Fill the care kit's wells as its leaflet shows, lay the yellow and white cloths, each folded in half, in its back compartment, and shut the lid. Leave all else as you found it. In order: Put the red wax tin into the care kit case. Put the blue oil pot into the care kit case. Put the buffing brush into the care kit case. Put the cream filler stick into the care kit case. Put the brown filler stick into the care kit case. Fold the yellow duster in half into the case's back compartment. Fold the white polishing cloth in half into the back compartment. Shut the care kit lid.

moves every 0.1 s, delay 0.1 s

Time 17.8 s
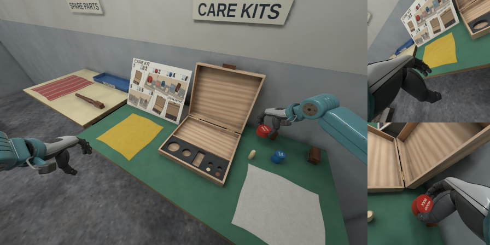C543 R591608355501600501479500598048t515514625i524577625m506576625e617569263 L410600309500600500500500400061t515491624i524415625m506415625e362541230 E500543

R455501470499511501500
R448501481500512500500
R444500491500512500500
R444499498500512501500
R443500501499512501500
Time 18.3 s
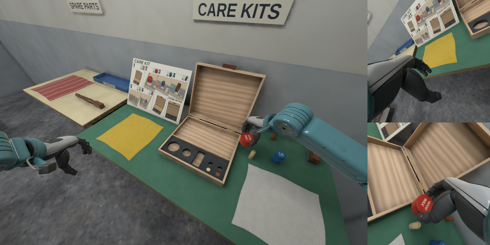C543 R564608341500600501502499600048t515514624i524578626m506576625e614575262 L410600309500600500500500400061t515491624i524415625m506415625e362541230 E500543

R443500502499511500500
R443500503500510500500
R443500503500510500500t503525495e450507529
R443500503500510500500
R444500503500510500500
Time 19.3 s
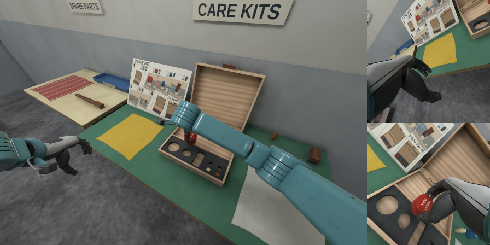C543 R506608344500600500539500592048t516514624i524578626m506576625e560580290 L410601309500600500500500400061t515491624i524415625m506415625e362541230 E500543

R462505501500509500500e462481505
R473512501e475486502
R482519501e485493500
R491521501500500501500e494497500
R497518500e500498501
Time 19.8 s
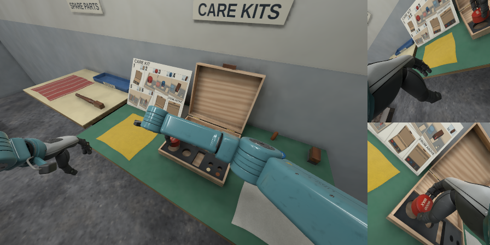C543 R487613345501600500550500587048t516514624i524578626m506576625e541572292 L410601309500600500500500400061t515491624i524415625m506415625e362541230 E500543

R500511500e502499501
hold
hold
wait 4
R500501500
R501503501
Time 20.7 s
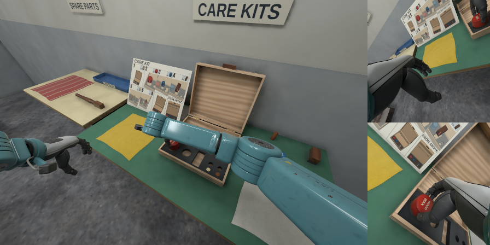C543 R486618345500600500550500587048t516514624i524578626m506576625e541572292 L410601309500600500500500400061t515491624i524415625m506415625e362541230 E500543

R501505501e501497502
R501505501e501495503
R500505500e501496502
R500505500e500497501
R500506500e500497501
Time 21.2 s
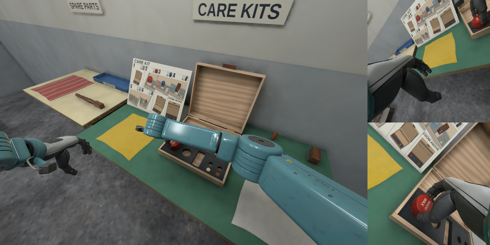C543 R487621345500600500550500587048t516514624i524578626m506576625e541571293 L410601309500600500500500400061t515491624i524415625m506415625e362541230 E500543

R500506500e500497502
R500505500e500497502
R500504500e500497501
R500504500e499498501
hold
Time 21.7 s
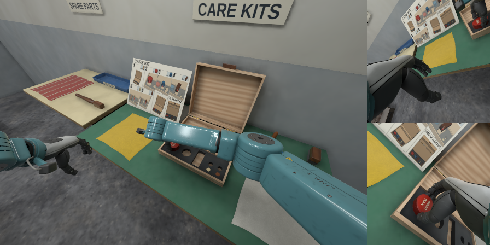C543 R487624345500600500550500587048t516514624i524578626m506576625e541569294 L410601309500600500500500400061t515491624i524415625m506415625e362541230 E500543

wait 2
Rt501513498i499493499m500494498
Rt500501500i500500501m500499500
Rt500499500i500501500m500501500
Rt500499500i500502500m500502500
Rt500499500i500502499m500502500
Rt500498500i500503500m500503500
Rt500492500i500508500m500509500
Rt500494500
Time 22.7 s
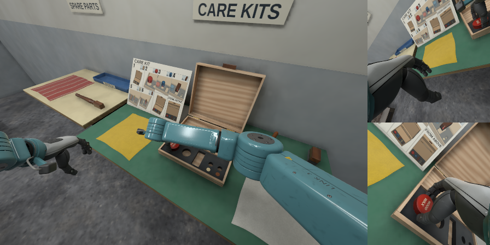C543 R487624345500600500550500587054t516511624i524580625m506579625e541569294 L410601309500600500500500400061t515491624i524415625m506415625e362541230 E500543

Rt500497500
hold
R500495500i499500500
R500487500m500502500
R502474500m500501500e506481508
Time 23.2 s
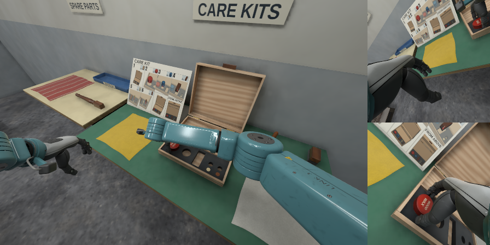C543 R487623345500600500550500587067t516506624i524588626m506587625e541569294 L410601309500600500500500400061t515491624i524415625m506415625e362541230 E500543

R505462500e510468513
R518462498e523470513
R536475495e540483509
R550488493e552494504
R555496493e554499500
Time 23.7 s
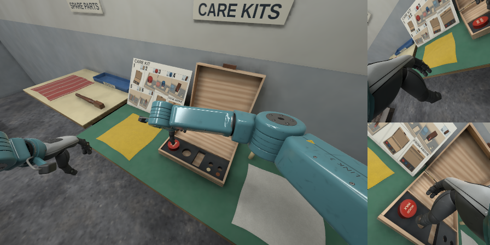C543 R495608344500600500550500587067t516506624i523587626m506588625e552557299 L410601309500600500500500400061t515491624i524415625m506415625e362541230 E500543

R555500493e554501495
R555500493e553500491
R555500492e552498487
R555500492e550497483
R555500493e549496479
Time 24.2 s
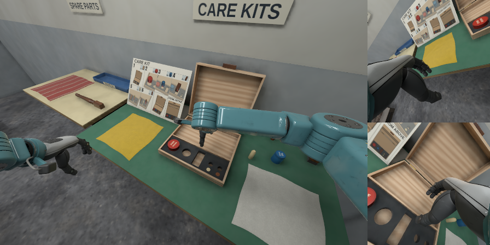C543 R521606340500600500550500587067t516506624i523587626m506588625e582557295 L410600309500600500500500400061t515491624i524415625m506415625e362541230 E500543

R555500493e547496475
R555500493500501500500e544495472
R555500493e542493469
R554501492e539496465
R554500493
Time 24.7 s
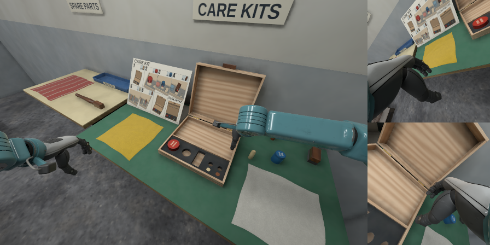C543 R551606336500600501550500586067t516506624i523587626m506588625e607554281 L410600309500600500500500400061t515491624i524415625m506415625e362541230 E500543

R555500493
R555500493
R554501492
R553500493
R548501494
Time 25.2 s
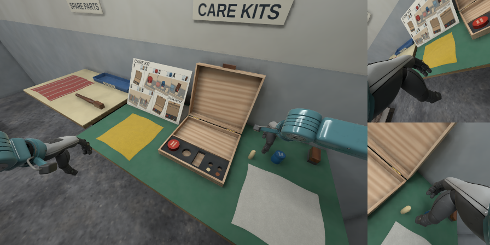C543 R584607332500600500550500587067t516506624i523587626m506588625e624551259 L410601309500600500500500400061t515491624i524415625m506415625e362541230 E500543

R539504495
R527508496
R515513498
R506512499
R502507500
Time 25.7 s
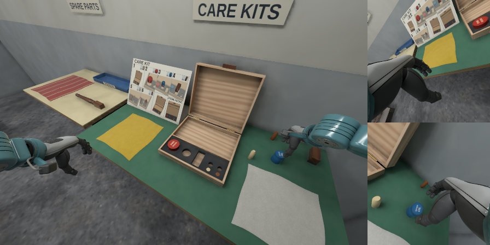C543 R601609329500600500550500586067t516506624i523587626m506588625e630548247 L410601309500600500500500400061t515491624i524415625m506415625e362541230 E500543

hold
hold
hold
hold
R498506500t499505500i500496500m500495500
R497514499
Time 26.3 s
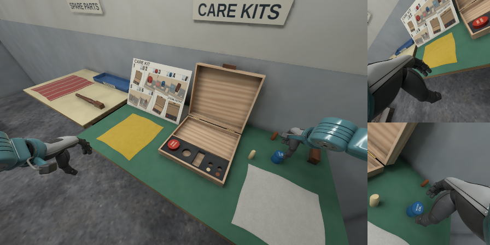C543 R602612329500600500550500586067t516506625i523587626m506588625e630549247 L410601309500600500500500400061t515491624i524415625m506415625e362541230 E500543

R498519499m500495500
R499520499t500499500i500501500m500499500
R500519500t501506500i500497500m500497500
R500516500t500501500i500498500m500498500
R500509500t500504500m500497500
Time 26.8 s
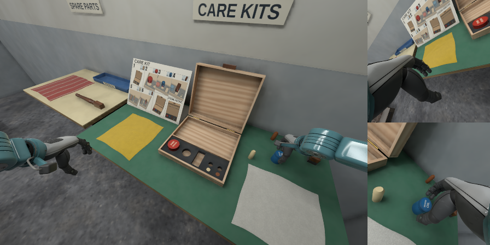C543 R601621329500600500550500586058t515510625i523584626m506583625e629552249 L410601309500600500500500400061t515491624i524415625m506415625e362541230 E500543

Rt501513498i500493499m500493498
Rt500500499i500499500m500500499
Rt500498500m500502500
Rt499499501i500498500m500499501
Rt500504501i500495500m500496501
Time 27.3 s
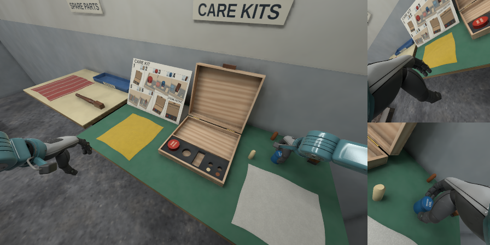C543 R601623329500600500550500586048t515516624i523580625m506579625e629553249 L410601309500600500500500400061t515491624i524415625m506415625e362541230 E500543

Rt500505500
Rt500505500i500495500m500495500
Rt500504500i500495500m500495500
Rt500504500i500495500m500495500
Rt500504500i500495500m500495500
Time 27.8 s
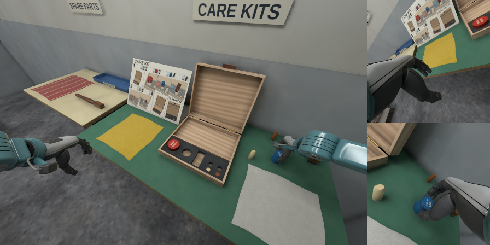C543 R601623329500600500550500586037t515521625i523573625m506573625e629553249 L410601309500600500500500400061t515491624i524415625m506415625e362541230 E500543

Rt500504499i500498499m500498499
Rt501514497i500495499m500495498
Rt502523494i499491498m500491497
R500498500t502524493i499489497m500490496
R500491500t502523493i499487497m499488496
R500482500
